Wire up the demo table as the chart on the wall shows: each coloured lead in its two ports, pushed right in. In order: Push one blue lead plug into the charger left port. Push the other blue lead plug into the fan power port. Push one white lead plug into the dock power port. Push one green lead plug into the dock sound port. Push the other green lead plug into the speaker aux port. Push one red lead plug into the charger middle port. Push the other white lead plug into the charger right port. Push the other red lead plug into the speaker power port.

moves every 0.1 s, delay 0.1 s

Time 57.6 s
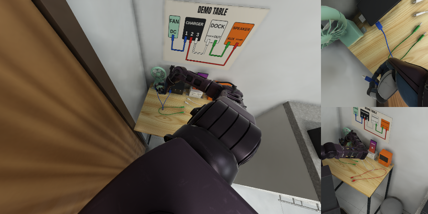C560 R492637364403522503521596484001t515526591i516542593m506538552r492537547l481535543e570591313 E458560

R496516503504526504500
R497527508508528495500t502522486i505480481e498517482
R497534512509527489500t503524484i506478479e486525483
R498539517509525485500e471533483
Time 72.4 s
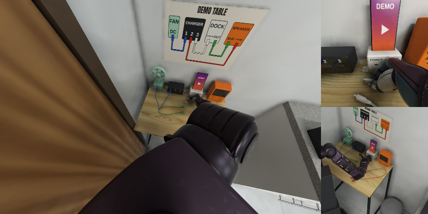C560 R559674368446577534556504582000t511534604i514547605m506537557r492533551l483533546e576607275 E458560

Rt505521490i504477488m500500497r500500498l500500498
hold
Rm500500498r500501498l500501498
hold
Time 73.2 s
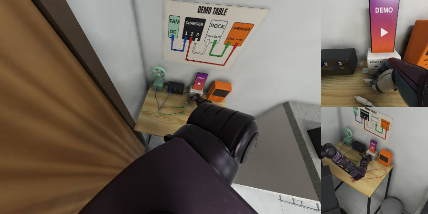C560 R559670368444576534557505582000t512533604i514547605m506537553r492534548l482534543e577607274 E458560

R499470492492512517500
R499474491490515521500r500501499l500501500
R499478490489516523500
R499483490488516524500
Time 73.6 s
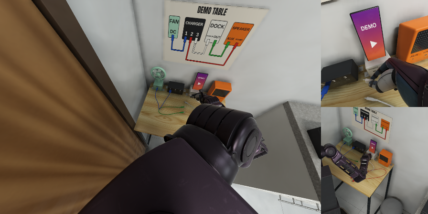C560 R559657364431562538567536564000t512533604i514547605m506538553r491535547l482535543e582603268 E458560

R500488490488517523500
R500492491488517523500
R500495492489516523500
R499498493489516524500e495505495
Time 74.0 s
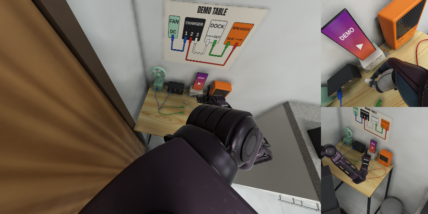C560 R559653361423546545564565542000t512533604i514547605m506538553r492535547l482535543e583602265 E458560

R499501493488517524500
R500504494488517523500
R500507495488517523500
R500510497489516523500t506522490r500501500
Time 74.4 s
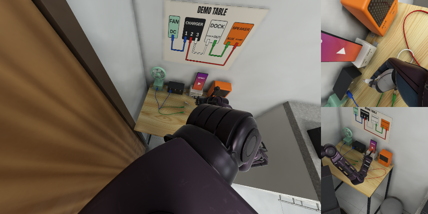C560 R559654358425525561539591511000t512533604i514547605m506538553r492535547l482535543e580605263 E458560

R500512499489516523500
R501515502488517523500t504522490
R501518504488517522500
R501519508490515520500
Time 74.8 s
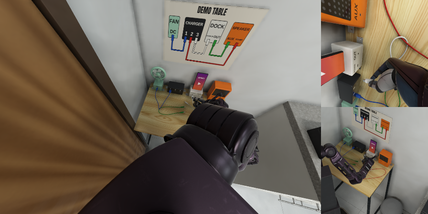C560 R560660359436512576505599488000t511533604i514547605m506538553r492536547l482535543e575609265 E458560

R502518511492511516500
R503516515495506508500
R503512515498502502500
R502507510
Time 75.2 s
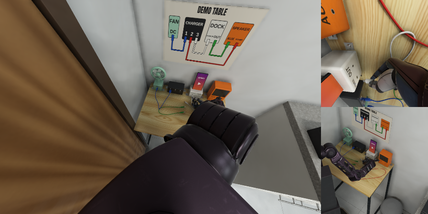C560 R562667365442508581488597481000t511533604i514547605m506538553r492536547l482535543e571612274 E458560

hold
hold
hold
hold
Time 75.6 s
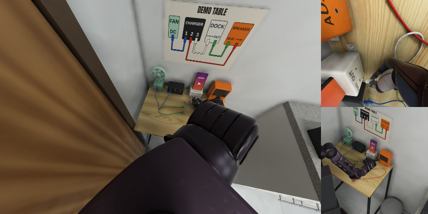C560 R563667366442509581488598481000t511533604i514547605m506538553r492536547l482535543e570612276 E458560

R499500502501500499500
R500500504
R500500504501500499500
R499500503501500499500
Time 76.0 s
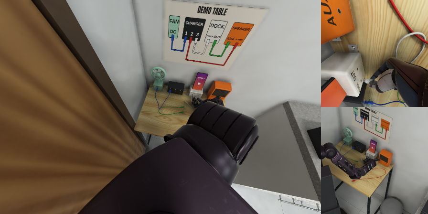C560 R563667367442508581489598482000t511533604i514547605m506538553r492536547l482535543e570612277 E458560

hold
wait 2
R499499500
R500499502
R500499503
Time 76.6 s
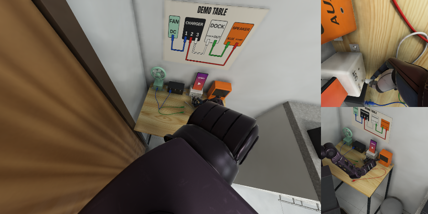C560 R563667368442508581490598483000t511533604i514547605m506538553r492536547l482535543e570612278 E458560

R499499503
R499498504
R500498505
R500498506
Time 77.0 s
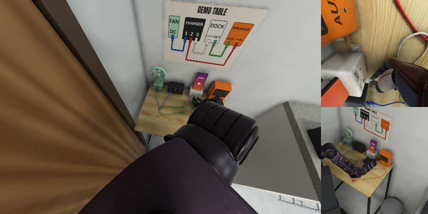C560 R563667369442508581490598483000t511534604i514547605m506538553r492536547l482535543e570611279 E458560

R500497507
hold
hold
hold
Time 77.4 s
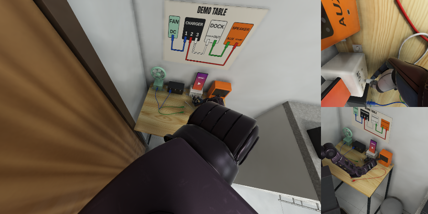C560 R564667370442509581490598482000t510534603i513547605m506538553r492536547l482535543e570611281 E458560

R498498507t506526486i506472484
R498498508t506527485i506471483
R498497508
R498497508t508526486
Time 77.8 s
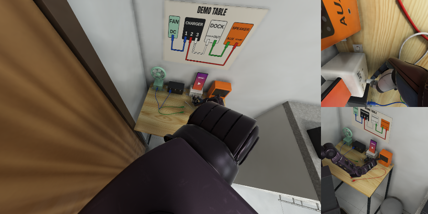C560 R564667370442509581490598482000t508535603i513547605m506538553r492536547l482535543e570611281 E458560

Ri506470483
hold
hold
R498496507t509527485i507467480
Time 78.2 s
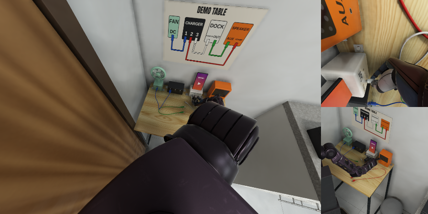C560 R564667371442509581489598482000t507537602i514548606m506538553r492536547l482535543e570611282 E458560

R498495508t509527484i507466479
R498495509
hold
R497495508
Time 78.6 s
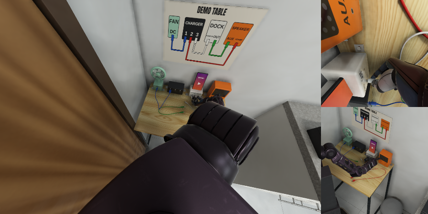C560 R564667371442509581489598482000t506539601i513549606m506538553r492536547l482535543e570611282 E458560

Rt511524486
hold
Rt511522488i507464478
hold
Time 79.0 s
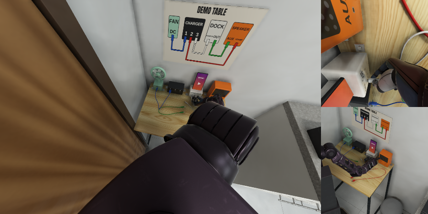C560 R563667371442509581490598481000t506540601i514550606m506538553r492536547l482535543e570611282 E458560

R498494507
hold
R498493508
hold
hold
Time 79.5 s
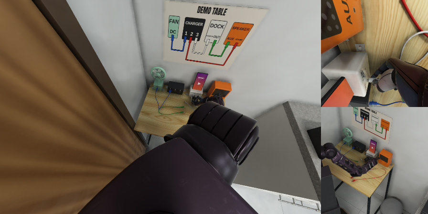C560 R564667372442509581490598481000t506541600i514551606m506538553r492536547l482535543e570610282 E458560

hold
R498493508t512522487i509460473
Rt512523486i509459472
R498493508i509459473
R498493508
